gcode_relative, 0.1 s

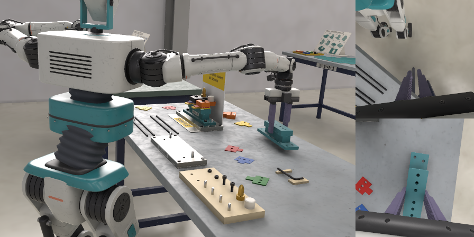R 515 -551 64, -1 0 -100, 66 -75 -1, 50. L 332 278 152, 0 0 -100, -17 98 0, 17. Base. Camera -1083 -873 546, 87 41 -28, 44 -89 5

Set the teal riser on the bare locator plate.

T1 G91 G1 X-3.7 Y21.6 Z17.7 A0.0 B-0.1 C-4.0 S39.9
